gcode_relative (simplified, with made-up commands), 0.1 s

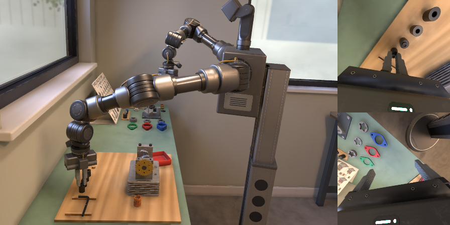R 446 -218 1146, 0 0 -100, -92 39 0, 110. L 603 519 914, 0 0 -100, -72 -69 -1, 12. Base. Camera 88 1431 1533, 19 -93 -30, -97 -22 6

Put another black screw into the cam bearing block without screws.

T2 G91 G1 X0.2 Y0.1 Z2.3 A0.0 B0.0 C0.0 S0.0
